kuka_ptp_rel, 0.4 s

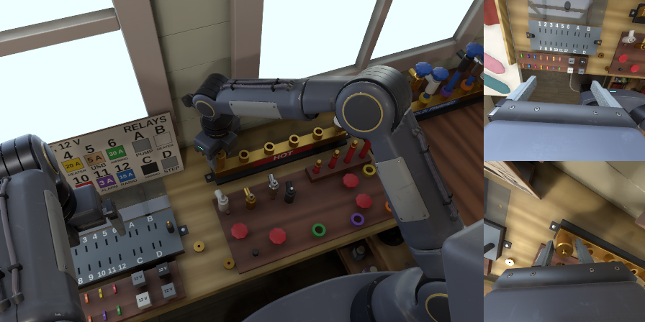R joints -27 61 4 66 -24 65 10, 535 58 78, 0 0 -100, 53 -85 0, 43. L joints 1 -5 -8 102 -21 80 -6, 337 350 277, 0 0 -100, 0 -100 0, 110. Torso joints 496. Base. Camera 38 193 884, 49 -19 -85, -35 -94 1

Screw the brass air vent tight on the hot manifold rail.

R: PTP_REL {A1 4.40, A2 0.59, A3 8.65, A4 0.06, A5 -8.22, A6 2.19, A7 -41.07}
